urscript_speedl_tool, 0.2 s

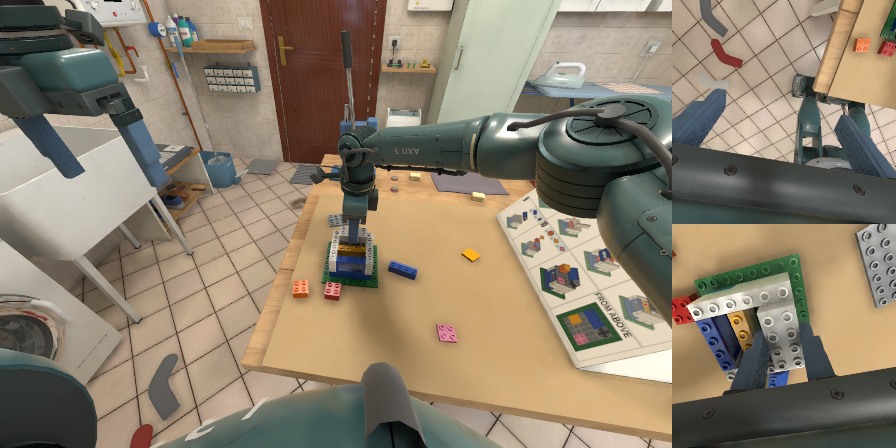R 41 395 420, 0 100 1, 11 -1 99, 30. L -274 151 269, 0 100 0, 99 0 -16, 110. Base. Camera 487, 0 66 75, 100 0 0

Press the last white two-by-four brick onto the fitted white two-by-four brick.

speedl(in_tool([0.000, 0.003, 0.011, 0.00, 0.00, 0.00]), a=5) # right
rq_move(255) # right
speedl(in_tool([0.000, 0.000, 0.000, 0.00, 0.00, 0.00]), a=5) # left
rq_move(0) # left
set_base([0.000, 0.000, 0.00])
